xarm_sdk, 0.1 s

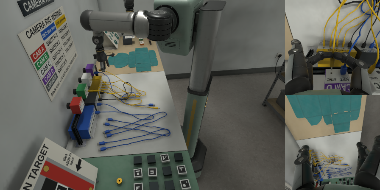R 516 -278 336, 0 1 -100, -91 -42 0, 126, tips 0 -76 145, 23 102 129, 0 74 147, -23 102 129. L 575 76 156, -4 7 -100, -50 87 8, 0, tips 0 11 129, 23 -89 140, 0 -7 131, -23 -87 140. Base. Camera -209 936 791, 38 -69 -62, -90 -44 -5
right.set_servo_cartesian([515.8, -277.9, 336.3, 179.9, 0.5, -65.2])
right.set_gripper_position(850)
right.move_thumb(0.0, -76.2, 145.2)
right.move_index(23.0, 102.5, 128.9)
right.move_middle(0.0, 74.4, 146.9)
right.move_ring(-23.0, 102.3, 129.4)
left.set_servo_cartesian([574.8, 76.3, 155.7, 175.5, -0.1, -150.2])
left.set_gripper_position(0)
left.move_thumb(0.0, 10.6, 129.1)
left.move_index(23.0, -88.7, 140.2)
left.move_middle(0.0, -6.6, 131.1)
left.move_ring(-23.0, -86.8, 140.3)
base.move(0.0, 0.0, 0.0)

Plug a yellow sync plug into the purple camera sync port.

right.set_servo_cartesian([515.7, -278.1, 336.3, 179.9, 0.4, -65.2])
right.move_thumb(0.0, -76.0, 145.3)
right.move_index(23.0, 102.6, 128.8)
right.move_middle(0.0, 74.3, 146.9)
right.move_ring(-23.0, 102.6, 129.2)
left.set_servo_cartesian([573.6, 75.6, 150.1, 175.7, -0.4, -149.8])
left.move_thumb(0.0, 8.1, 127.8)
left.move_index(23.0, -92.7, 137.1)
left.move_middle(0.0, -2.2, 128.8)
left.move_ring(-23.0, -87.2, 140.1)
base.move(-0.1, 0.0, 0.0)
